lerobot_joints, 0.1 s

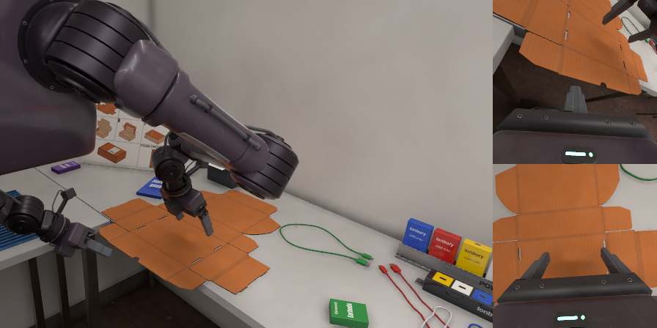R joints 51 25 -86 99 -66 -59 148, 434 -30 853, 42 0 -91, 1 -100 1, 100. L joints -6 45 -90 111 57 -23 56, 241 76 802, 71 -29 -64, 1 -91 42, 0. Torso joints 819. Base. Camera -207 -679 1387, 74 57 -37, 63 -77 8
{"right_j1.pos": 51.4, "right_j2.pos": 24.7, "right_j3.pos": -86.2, "right_j4.pos": 99.1, "right_j5.pos": -65.8, "right_j6.pos": -59.2, "right_j7.pos": 148.0, "right_grip.pos": 91, "left_j1.pos": -6.2, "left_j2.pos": 45.4, "left_j3.pos": -90.0, "left_j4.pos": 110.9, "left_j5.pos": 57.1, "left_j6.pos": -22.8, "left_j7.pos": 55.5, "left_grip.pos": 0, "t1.pos": 819.2, "forward.pos": 0.0, "left.pos": 0.0, "turn_left.pos": 0.0}

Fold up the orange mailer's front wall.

{"right_j1.pos": 50.9, "right_j2.pos": 25.1, "right_j3.pos": -90.7, "right_j4.pos": 96.5, "right_j5.pos": -56.0, "right_j6.pos": -58.8, "right_j7.pos": 141.8, "right_grip.pos": 91, "left_j1.pos": -5.3, "left_j2.pos": 43.6, "left_j3.pos": -88.9, "left_j4.pos": 108.3, "left_j5.pos": 55.5, "left_j6.pos": -23.6, "left_j7.pos": 57.2, "left_grip.pos": 0, "t1.pos": 819.2, "forward.pos": 0.0, "left.pos": 0.0, "turn_left.pos": 0.0}
